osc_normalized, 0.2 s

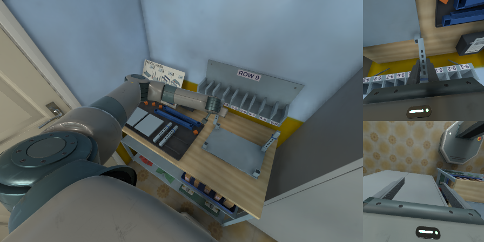R 360 -496 1041, 0 0 -100, 0 100 0, 128. L 753 192 961, 66 0 -75, 0 100 0, 19. Base. Head 34 49. Camera 120 43 1576, 54 37 -75, 56 -83 0

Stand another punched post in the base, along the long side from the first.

[0.000, 0.000, 0.000, 0.000, 0.000, 0.000, -1.00, 0.072, -0.061, -0.043, 0.000, -0.117, 0.000, 1.00, 0.000, 0.000, 0.000, 0.000, 0.000]
